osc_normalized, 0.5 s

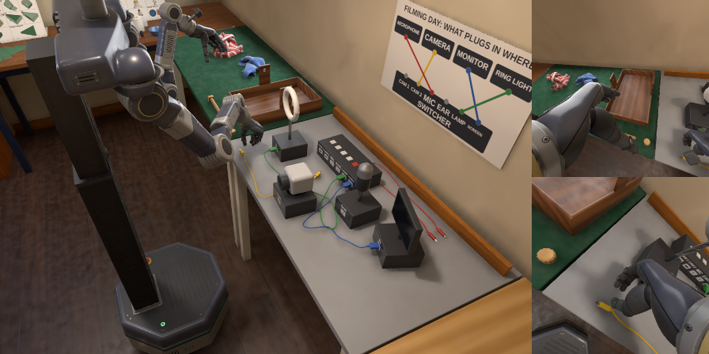R 478 103 54, -21 5 -98, 97 11 -21, 19, tips 15 29 124, 23 63 125, 6 64 125, -10 40 66, -21 39 59. L 441 332 361, 24 -35 -91, -82 -57 0, 96, tips 15 12 123, 21 -106 124, 4 -106 125, -13 -107 122, -28 -104 102. Base. Camera 23 -1111 1011, 30 68 -67, 91 -41 -1

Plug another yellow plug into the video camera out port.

[-0.003, 0.004, -0.064, 0.000, 0.000, 0.000, 0.60, 0.000, 0.000, 0.000, 0.000, 0.000, 0.000, 0.000, 0.000, 0.000, 0.000, 0.000, 0.000, 0.000, 0.000, 0.000, 0.000, 0.000, 0.000, 0.000, 0.000, 0.000, -1.00, 0.000, 0.000, 0.000, 0.000, 0.000, 0.000, 0.000, 0.000, 0.000, 0.000, 0.000, 0.000, 0.000, 0.000, 0.000, 0.000, 0.000, 0.000]
